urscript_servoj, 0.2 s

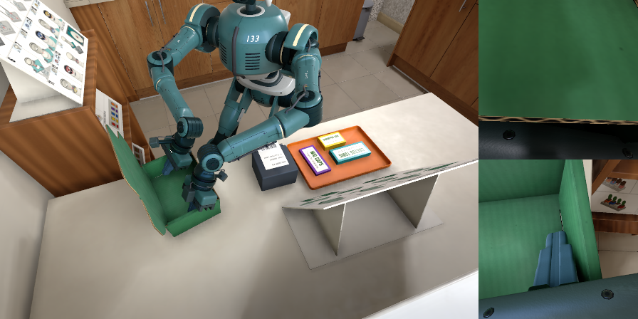R joints 91 -6 -101 55 -115 91 -95, 598 -8 23, 40 -39 -83, -43 -88 21, 0. L joints 92 27 -102 64 -102 52 -162, 694 173 22, 54 -9 -84, 39 91 16, 0. Torso joints 238. Base. Camera 895 500 717, -52 -36 -78, -52 85 -4
servoj([1.5864, -0.1086, -1.7581, 0.9618, -2.0152, 1.5970, -1.6507]) # right
rq_move(255) # right
servoj([1.6095, 0.4741, -1.7874, 1.1247, -1.7718, 0.9074, -2.8238]) # left
rq_move(255) # left
set_torso([0.238])
set_base([0.000, 0.000, 0.0000])

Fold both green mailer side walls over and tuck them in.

servoj([1.5739, -0.1181, -1.7585, 0.9341, -2.0135, 1.5717, -1.6456]) # right
servoj([1.5935, 0.4908, -1.7813, 1.1378, -1.7634, 0.8920, -2.7866]) # left
rq_move(254) # left
set_torso([0.236])
set_base([0.000, 0.000, -0.0003])
